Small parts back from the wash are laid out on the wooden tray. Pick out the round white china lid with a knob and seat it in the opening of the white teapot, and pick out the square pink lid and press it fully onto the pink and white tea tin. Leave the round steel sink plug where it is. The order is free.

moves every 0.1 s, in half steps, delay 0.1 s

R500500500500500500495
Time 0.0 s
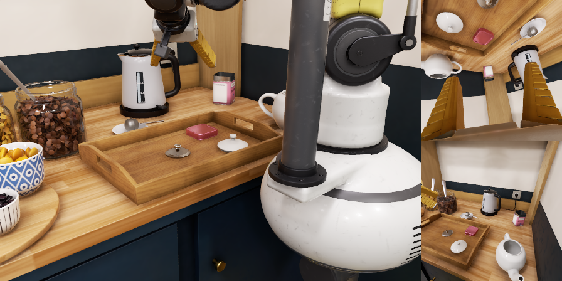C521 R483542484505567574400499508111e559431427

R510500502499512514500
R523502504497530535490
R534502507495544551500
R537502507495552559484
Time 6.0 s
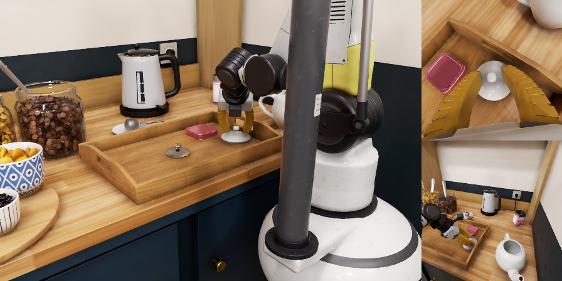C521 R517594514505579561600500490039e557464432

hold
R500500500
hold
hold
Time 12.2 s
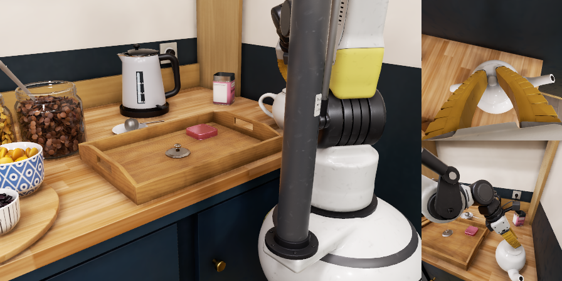C521 R567569548526580554590499457016e563464421

hold
hold
R500500500500500500536
hold
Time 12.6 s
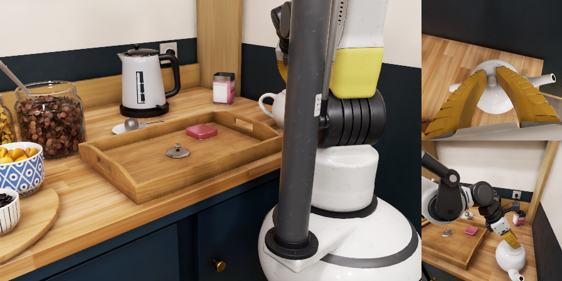C521 R567569548526580554590499457017e563464421

hold
hold
hold
hold
hold
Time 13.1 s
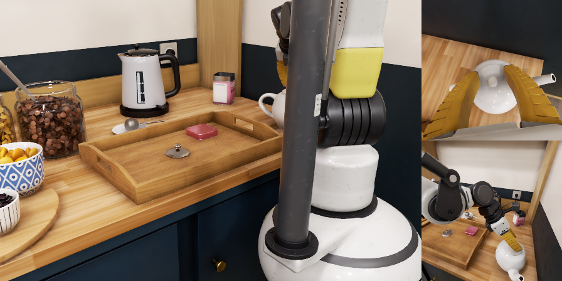C521 R567569548526580554590499457051e563464421

hold
R497490494500500500506
R495470488
R480450478500496500512
R460438466500488500500
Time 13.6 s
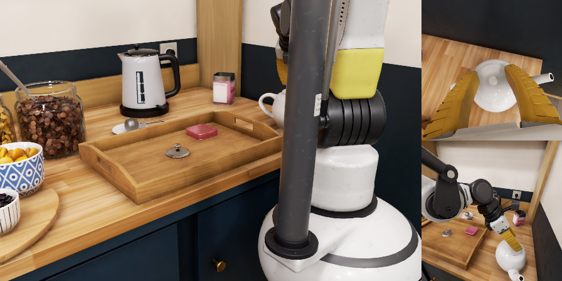C521 R566565546526580554591499458058e565465414

R441450460503480500506
R424472456503470500500
R419498460503464500506
R422512466503462500500
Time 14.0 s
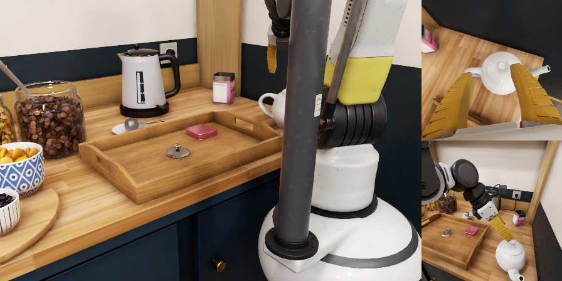C521 R553557538517579558596499473074e571468400

R425518469504460502507
R427522472504460502500
R426526473501460501505
R429528473501460501500
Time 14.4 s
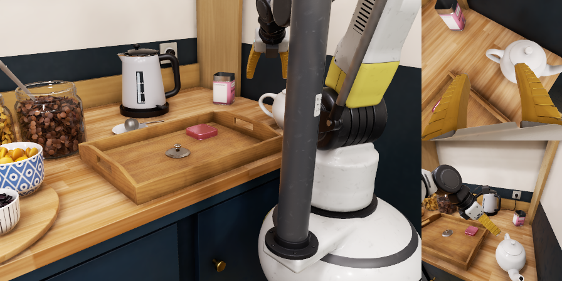C521 R538561532501578563600499500087e575470396

R430528475501460501507
R433530475503460503500
R430534475501460504506
R430536475500462503500
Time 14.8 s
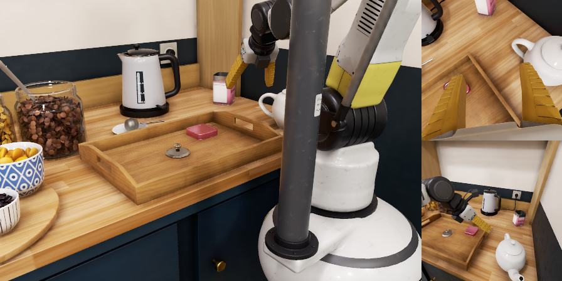C521 R525566527485577563597499524096e576470398

R426538473501460501500
R423542473501460501500
R426544476500464503500
R429546479500468503500
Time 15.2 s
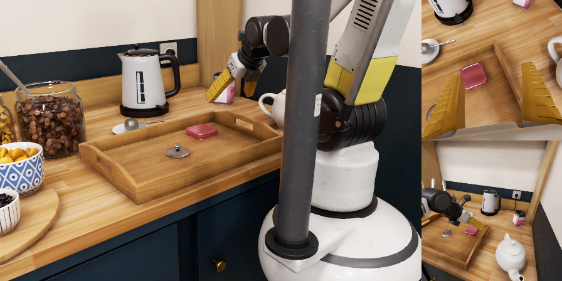C521 R508575521467575557585499552102e572466410

R441542484500476503500
R459536489499488501500
R478526494
R490514498
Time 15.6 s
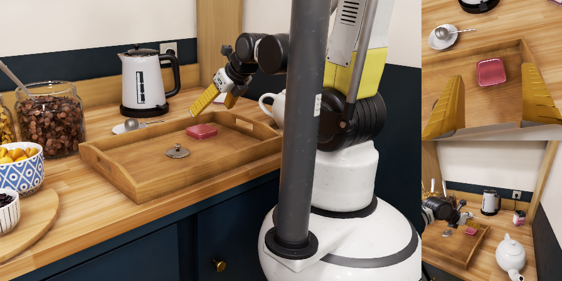C521 R498582518459574552578499563102e567464420

hold
hold
hold
R494514508500498500500
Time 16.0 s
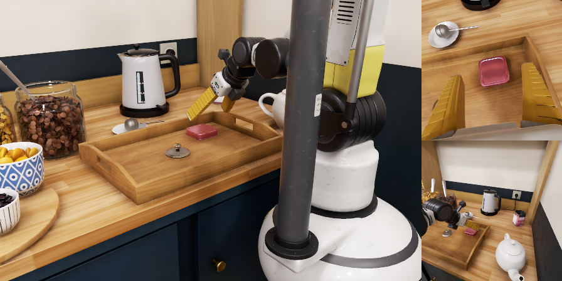C521 R497584518458575552578500563102e565464423

R487532518
R481546526
R479548525
R482544519
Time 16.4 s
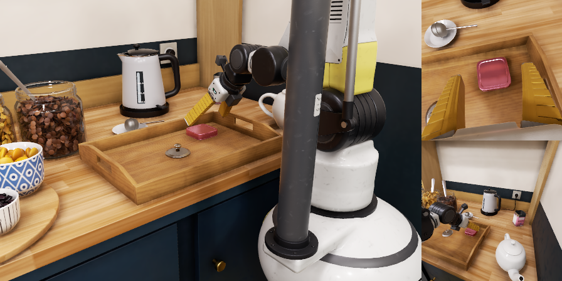C521 R495590521458575552577500563102e558464434

R485538516
R491528514
R493520510
R497510506
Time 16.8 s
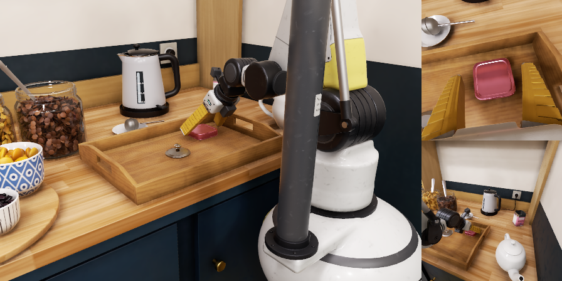C521 R491598525458575552577500563102e548468448

R499504501
hold
R500500500499500499460
R500500500500500500460
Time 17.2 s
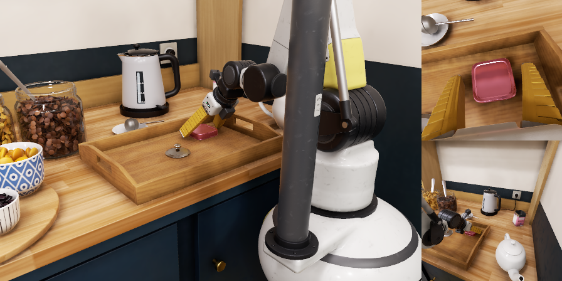C521 R491599526458575551577500563102e547468450

R500500500500500500460
hold
R500500500500500500460
R500500500500500500490
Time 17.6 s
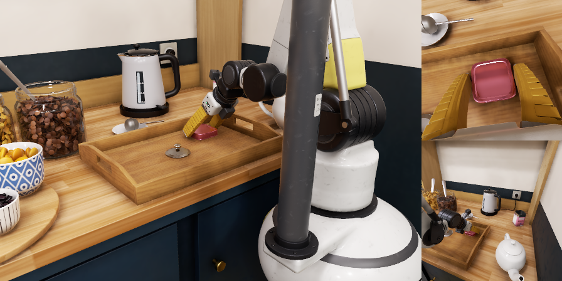C521 R491599526458575551577500563079e547468450

R500500500500500500490
R500500500500500500490
hold
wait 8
R500478503
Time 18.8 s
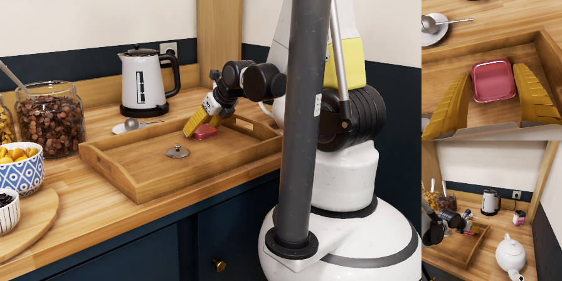C521 R491599526458575551577500563079e547468450

R500452506
R504424513
R506412524501504501500
R508408544500514500500
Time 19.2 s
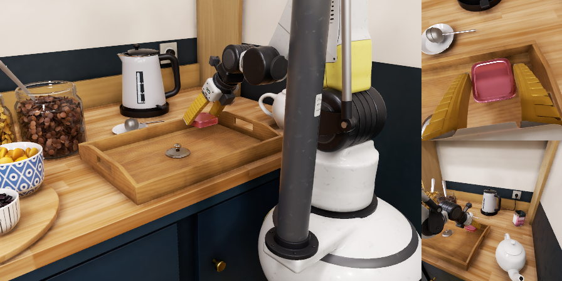C521 R491586528459576550578500563079e558465434

R512410560501522499500
R516422578503528497500
R517436588503532497500
R519446600502536496500
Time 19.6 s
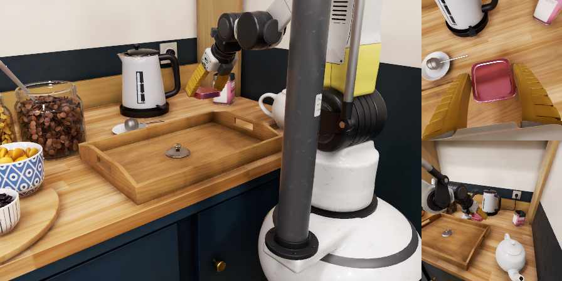C521 R494571541468577556586499551079e562464428

R520458604502536496500
R522468608500538494500
R522478608500538494500
R522486608500538494500
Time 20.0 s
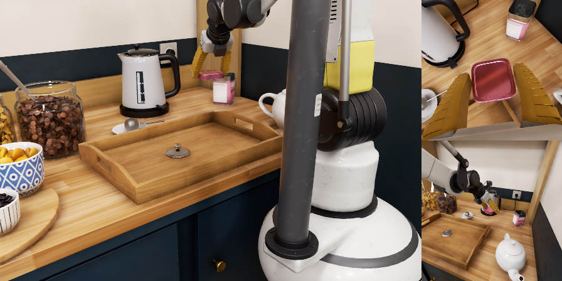C521 R499562565488579561597496524079e555465440

R523492610499538496500
R523496610499538496500
R523500613499538496500
R523506613499536496500
